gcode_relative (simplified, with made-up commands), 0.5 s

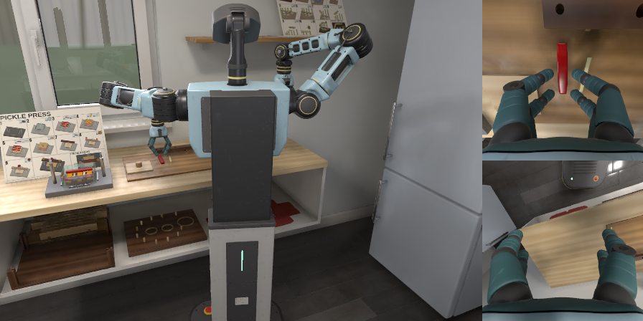R 348 -218 317, 0 0 -100, 0 100 0, 112, tips 19 -66 131, 19 66 131, -19 66 131, -19 -66 131. L 505 336 59, 0 0 -100, 29 -96 0, 25, tips 19 21 131, 19 -21 131, -19 -21 131, -19 21 131. Base. Camera -1078 95 656, 92 -9 -38, -9 -100 1

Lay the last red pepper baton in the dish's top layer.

T2 G91 G1 X-0.2 Y0.4 Z-27.4 A0.0 B0.1 C1.0 S25.2
